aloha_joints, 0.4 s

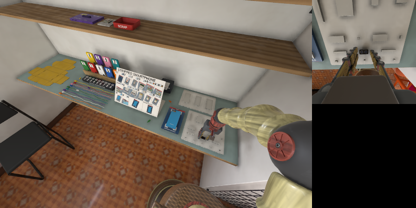R joints -13 -1 42 103 1 36 3, 478 104 839, 0 1 -100, 15 -99 -1, 43. Torso joints 130. Camera 40 231 1614, 52 31 -79, 52 -86 0
[-0.222, -0.011, 0.724, 1.792, 0.013, 0.629, 0.056, 0.33, 0.130]

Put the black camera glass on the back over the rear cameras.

[-0.224, -0.005, 0.729, 1.791, 0.013, 0.619, 0.058, 0.33, 0.130]
